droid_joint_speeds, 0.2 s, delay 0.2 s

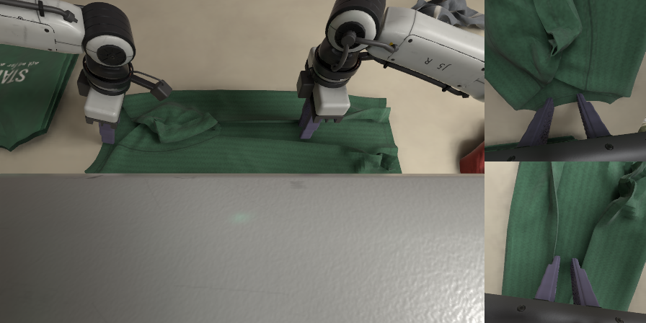R joints 64 37 -73 109 -109 97 -22, 417 -143 843, 0 0 -100, -100 0 0, 21. L joints 102 38 -125 109 81 -86 -19, 416 297 845, 0 44 -90, -100 0 0, 45. Torso joints 355. Base. Head 0 66. Camera 129 0 1300, 41 0 -91, 0 -100 0

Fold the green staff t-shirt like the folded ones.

[-0.01, 0.00, -0.01, -0.01, -0.02, -0.02, 0.00, 0.84, -0.02, 0.01, -0.01, -0.01, -0.03, 0.02, 0.00, 0.65, 0.000, 0.000, 0.000, 0.00, 0.00, 0.00]
